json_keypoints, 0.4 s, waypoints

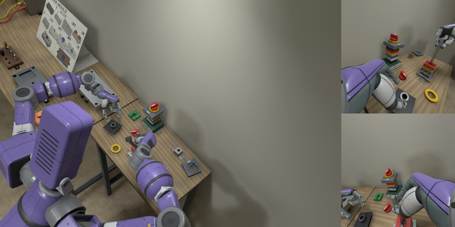R 498 42 175, 0 71 -70, 100 -4 -4, 0, tips 15 36 124, 17 56 125, 7 45 63, -10 43 56. L 508 266 80, -35 -57 -75, -86 51 1, 26, tips 15 -18 125, 15 -75 125, 6 -43 74, -10 -40 66. Base. Camera 52 -519 1310, 45 40 -80, 75 -66 9
{"right": {"points": [498.0, -43.0, 259.3, 488.0, 42.8, 175.4, 508.0, 42.0, 174.7], "thumb": [15.4, 35.7, 124.0], "index": [16.6, 55.8, 124.9], "middle": [6.7, 44.9, 63.3], "ring": [-9.9, 42.6, 56.0]}, "left": {"points": [549.1, 334.5, 169.6, 487.8, 277.9, 80.4, 527.3, 254.5, 79.9], "thumb": [15.2, -18.3, 124.6], "index": [15.2, -75.1, 125.5], "middle": [6.3, -43.4, 73.8], "ring": [-10.1, -40.3, 65.7]}, "base": [0.0, 0.0, 0.000]}

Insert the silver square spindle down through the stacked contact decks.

{"right": {"points": [497.3, -43.2, 254.1, 487.2, 42.6, 170.2, 507.3, 41.9, 169.4], "thumb": [17.0, 45.8, 121.0], "index": [17.9, 46.3, 121.2], "middle": [6.6, 44.9, 63.2], "ring": [-9.9, 42.7, 55.9]}, "left": {"points": [549.2, 334.5, 169.6, 487.6, 278.0, 80.4, 527.4, 254.4, 79.9], "thumb": [15.1, -18.5, 124.6], "index": [15.1, -74.6, 125.5], "middle": [6.3, -43.5, 74.0], "ring": [-10.1, -40.3, 65.8]}, "base": [-0.5, 0.4, 0.000]}
